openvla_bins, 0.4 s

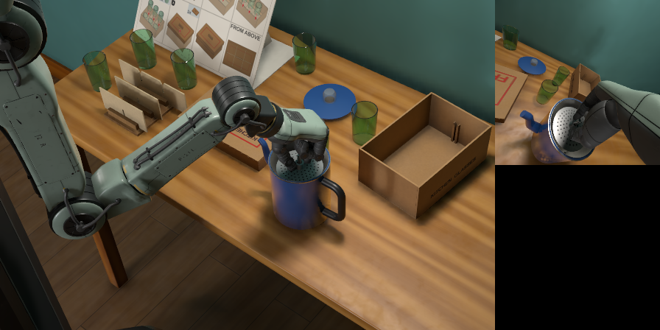R 103 -10 1569, 9 68 73, 90 -37 23, 6, tips 18 38 148, 21 73 150, 8 54 76, -14 52 67. Base. Camera 1295, -9 -68 -73

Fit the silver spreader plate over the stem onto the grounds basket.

126 107 111 128 128 128 40 128 119 128 126 138 128 128 128 129 128 126 132 128 128 128
